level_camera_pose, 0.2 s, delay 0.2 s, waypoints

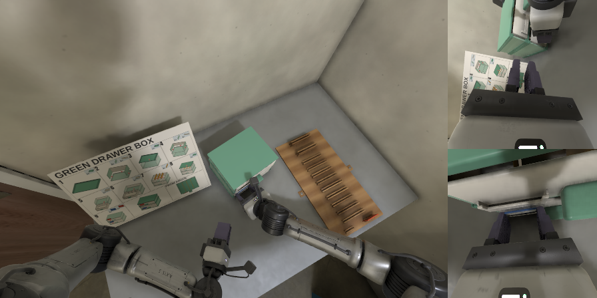R 83 773 161, -42 70 59, 81 -1 59, 49. L 1 680 35, 24 26 93, 19 93 -31, 13. Base. Head 17 66. Camera 816, 0 91 41, 100 0 0
R521693290458570559581499559049 L500670259524526593519593469013 B500500500 E500500

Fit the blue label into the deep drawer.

R521694291459570558581499558053 L500670259524526593520593469013
